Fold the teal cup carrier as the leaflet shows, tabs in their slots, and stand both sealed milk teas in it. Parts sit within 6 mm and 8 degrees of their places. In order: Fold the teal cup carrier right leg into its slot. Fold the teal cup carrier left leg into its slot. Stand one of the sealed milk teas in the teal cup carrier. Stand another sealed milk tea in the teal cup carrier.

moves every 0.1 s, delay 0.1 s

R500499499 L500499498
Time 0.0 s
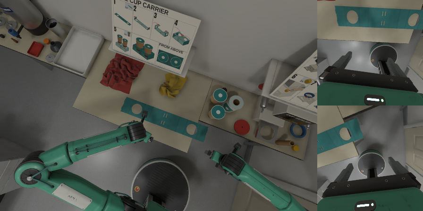C579 R579738221500600500587500452110e650691162 L476726254500600500588500452110e391653221

B498502501
B492509503
R500499498 B484518505
B477527507
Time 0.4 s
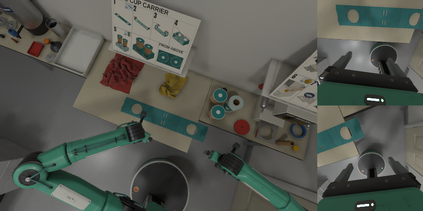C579 R576738221500600500588500452110e647691162 L473726253500600500588500453110e389653220

B470534510
B464540512
B459544513
B457548514
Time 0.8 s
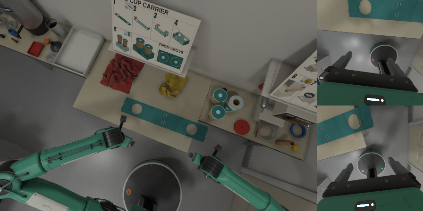C579 R552738218500600500589500455110e629690161 L448726247500600500590500455110e368654212

L500499499 B455550515
B455550515
B457547514
B461544513
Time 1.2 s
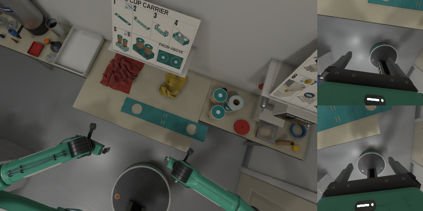C579 R520737213500600500591500459110e599691160 L415726238500600500591500459110e337653200

B466538512
B471532510
B477525508
B485517505
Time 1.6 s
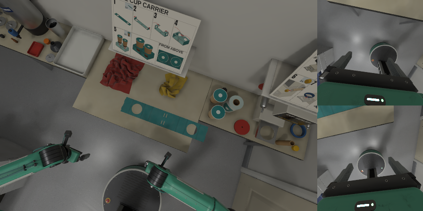C579 R497738208500600500592500462110e576691158 L391726230500600500593500462110e313653189

B493508502
hold
hold
hold
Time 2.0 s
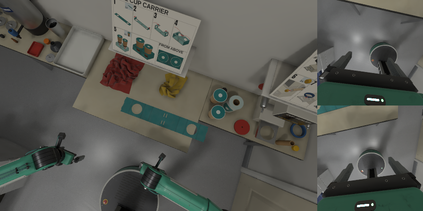C579 R493738208500600500593500462110e570691157 L387726229500600500593500463110e306653186

hold
hold
hold
hold
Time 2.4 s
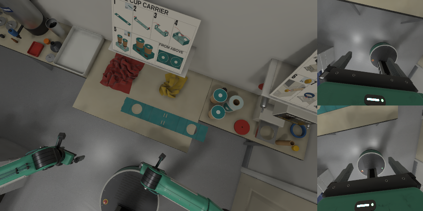C579 R492737207500600500593500462110e570691157 L386726229500600500593500463110e306653186

hold
hold
R502501501499509506494 L507501502508502492495
R505504503497519512485 L515504506517504484484
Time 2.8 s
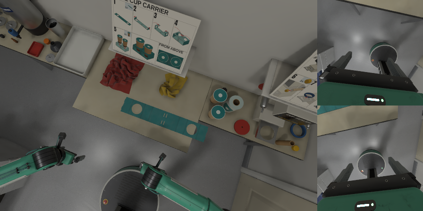C579 R492738208499600500592501461110e570691157 L387726229501600501593499463108e306653186

R507506505495528518500 L523506509524507477500
R508507507494533521491 L530506511529509473485
R509507509493535522500 L535507512530511473500
R510507509491535522490 L538507512530512473486
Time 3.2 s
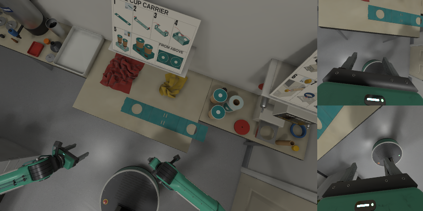C579 R495740211472596499565518426086e576699150 L397729234537587534585484449079e292677181

R511507510489535522500e516521473 L539506511530512471500e492610487
R510507510488535522491e514519473 L538505510529511469485e502599480
R511506510487535523500 L535507508530516477500e506564485
R512506511486534523490 L536508506533521488488e509533502
